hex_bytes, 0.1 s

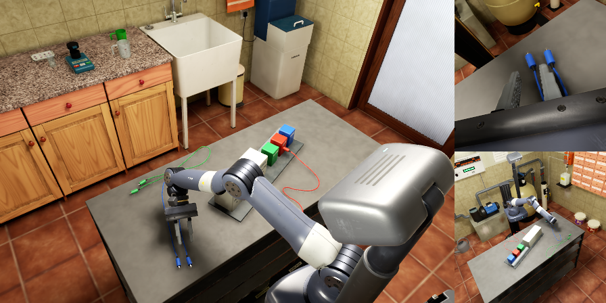R -122 1023 630, 19 59 -79, -97 0 -23, 30. Base. Camera 1929, 2 69 73, 100 -2 0

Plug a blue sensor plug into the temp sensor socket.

80E80182980E7FF7F7BAF800800800
